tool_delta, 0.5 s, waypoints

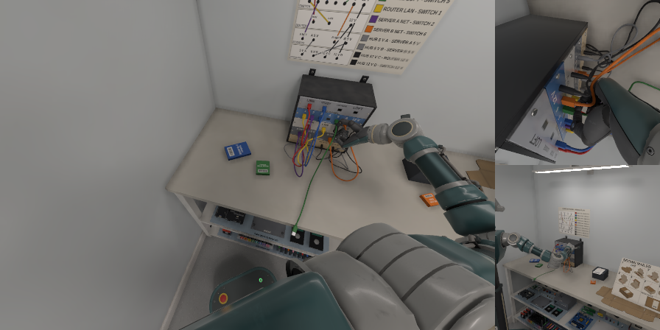R 334 461 517, -65 1 76, 0 100 -1, 0, tips 17 40 106, 19 52 107, 7 44 64, -10 43 57, -22 42 51. Base. Camera 632, 0 82 58, 100 0 0

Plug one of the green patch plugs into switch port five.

R506499506501500500513t501490501i498516501m499500508r500499510l501498507 B500500500
